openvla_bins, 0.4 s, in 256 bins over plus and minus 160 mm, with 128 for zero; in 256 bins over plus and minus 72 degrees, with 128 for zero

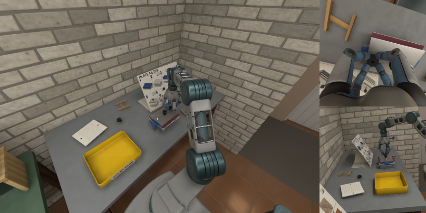R 81 5 896, 0 75 66, -97 15 -17, 28, tips 0 -23 156, 24 0 157, 0 24 157, -23 0 157. Base. Camera 704, 0 -75 -66

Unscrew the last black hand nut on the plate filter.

128 128 128 128 63 70 22 128 118 135 142 128 140 128 142 140 114 128 140 128 128 128
